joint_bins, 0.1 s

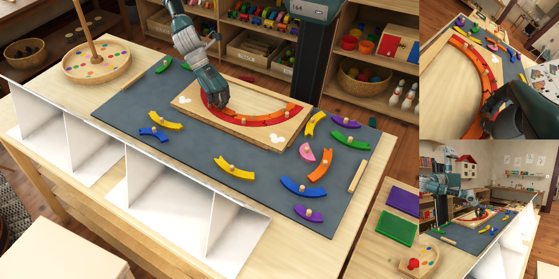R joints 93 55 -107 105 112 -42 -37, 494 -95 49, -2 4 -100, 27 96 4, 6, tips 15 36 124, 23 58 126, 6 57 125, -10 40 63, -21 39 57. Torso joints 580. Base. Camera 1186 395 780, -54 -42 -73, -57 82 -6

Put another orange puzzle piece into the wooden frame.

127 127 129 127 130 127 125 0 128 128 128 128 128 128 128 128 128 128 128 128 128 128 128 128 128 128 128
